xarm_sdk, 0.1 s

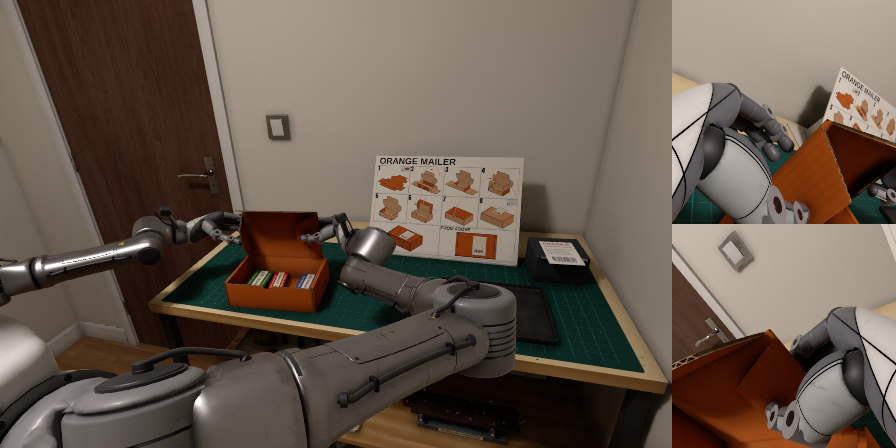R 773 -81 996, 1 95 -31, 99 2 10, 13, tips 17 37 132, 24 66 133, 7 67 133, -11 71 131. L 756 92 996, 5 -95 -31, -100 -2 -10, 50, tips 13 -17 134, 25 -82 135, 6 -83 135, -11 -83 132. Base. Camera -43 -444 1419, 86 30 -41, 29 -95 -7
right.set_servo_cartesian([773.3, -80.9, 996.4, 162.0, -71.2, 108.1])
right.set_gripper_position(106)
right.move_thumb(16.6, 37.3, 131.8)
right.move_index(24.2, 65.9, 133.5)
right.move_middle(6.8, 66.9, 133.4)
right.move_ring(-10.9, 71.2, 131.2)
left.set_servo_cartesian([755.9, 92.1, 996.4, -162.9, -71.1, -105.1])
left.set_gripper_position(406)
left.move_thumb(13.0, -16.8, 134.3)
left.move_index(25.0, -82.4, 135.4)
left.move_middle(6.3, -82.6, 135.3)
left.move_ring(-11.4, -83.0, 131.6)
base.move(0.0, 0.0, 0.0)

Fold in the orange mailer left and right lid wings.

right.set_servo_cartesian([776.0, -77.7, 997.3, 162.0, -71.2, 108.1])
right.set_gripper_position(95)
right.move_thumb(12.6, 39.3, 131.8)
right.move_index(24.0, 64.7, 134.3)
right.move_middle(6.8, 65.6, 133.0)
right.move_ring(-10.9, 70.8, 131.2)
left.set_servo_cartesian([755.9, 91.2, 996.4, -162.9, -71.1, -105.0])
left.set_gripper_position(403)
left.move_thumb(13.0, -17.8, 134.3)
left.move_index(25.0, -82.6, 135.4)
left.move_middle(6.3, -81.9, 135.4)
left.move_ring(-11.4, -83.1, 131.6)
base.move(-0.1, 0.0, 0.0)
